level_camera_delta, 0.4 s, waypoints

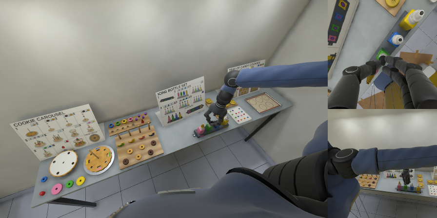R 338 755 506, -1 100 0, 81 1 -59, 5, tips 0 -14 177, 15 16 179, -15 10 178. Base. Head -15 50. Camera 890, 0 77 64, 100 0 0

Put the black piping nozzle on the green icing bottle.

R500500500500500500510t500494500i500506500m500506500 B500500500 E501500
